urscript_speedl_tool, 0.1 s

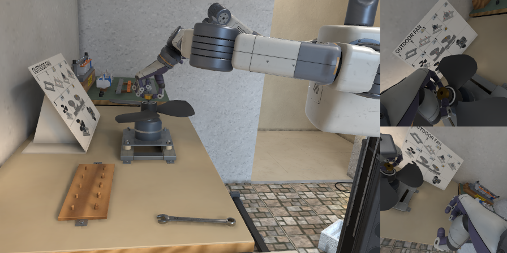R 2 158 1283, 0 100 0, -100 0 9, 24, tips 17 20 106, 16 73 108, 6 44 74, -10 40 66, -22 39 60. L -123 251 1046, 0 100 0, 99 0 -15, 12, tips 17 -28 106, 18 -65 108, 6 -45 63, -11 -43 56, -22 -42 51. Base. Camera 414, 2 31 95, 100 -6 0

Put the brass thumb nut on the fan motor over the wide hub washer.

speedl(in_tool([0.000, 0.000, 0.000, 0.00, 0.00, 0.00]), a=5) # right
rq_move(192) # right
set_thumb([0.000, 0.000, 0.000]) # right
set_index([0.000, 0.000, 0.000]) # right
set_middle([0.000, 0.000, 0.000]) # right
set_ring([0.000, 0.000, 0.000]) # right
set_little([0.000, 0.000, 0.000]) # right
speedl(in_tool([0.001, 0.011, 0.018, 0.00, 0.00, 0.00]), a=5) # left
rq_move(255) # left
set_thumb([0.000, 0.000, 0.000]) # left
set_index([0.000, 0.000, 0.000]) # left
set_middle([0.000, 0.000, 0.000]) # left
set_ring([0.000, 0.000, 0.000]) # left
set_little([0.000, 0.000, 0.000]) # left
set_base([0.000, 0.000, 0.00])
